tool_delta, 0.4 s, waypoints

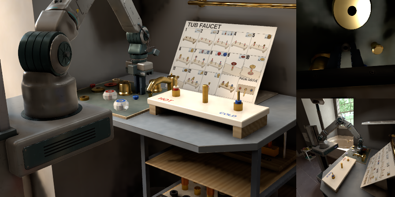R -50 473 1624, 0 100 0, 69 0 -72, 18. Base. Camera 496, -1 30 95, 100 4 0

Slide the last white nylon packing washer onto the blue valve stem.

R499518446500500500482 B500500500
